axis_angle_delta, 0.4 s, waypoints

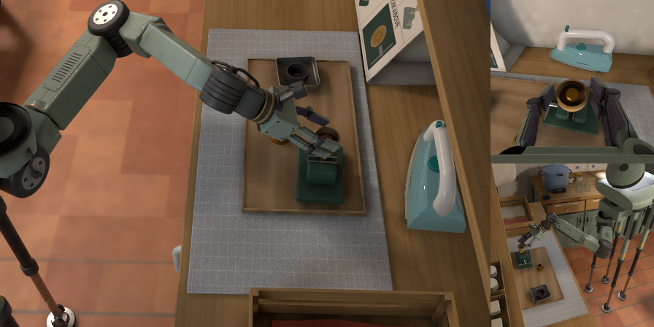R 837 -106 151, 80 -14 -58, -17 -98 0, 62. Base. Camera 462 -837 1101, 17 58 -79, 96 -26 1

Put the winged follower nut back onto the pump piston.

position: -0.5 1.6 4.8; rotation: 0.58 0.73 -0.35 8.9; gripper: 6.2
base: 0.0 0.0 0.0
